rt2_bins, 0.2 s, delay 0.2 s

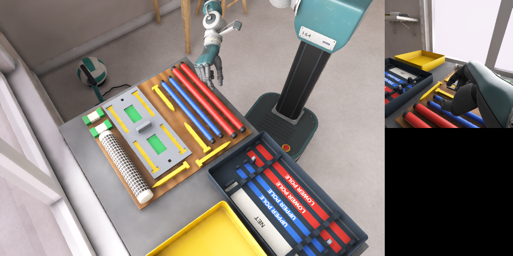R 458 -178 173, 35 60 -71, 92 -8 39, 18, tips 15 24 125, 15 70 126, 6 44 74, -10 40 66, -21 39 60. Base. Camera 1013 168 1005, -38 -32 -87, -60 80 -3

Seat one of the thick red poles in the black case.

0 117 117 118 125 143 115 209 128 128 128 128 128 128 128 128 128 128 128 128 128 128 128 128 128 128
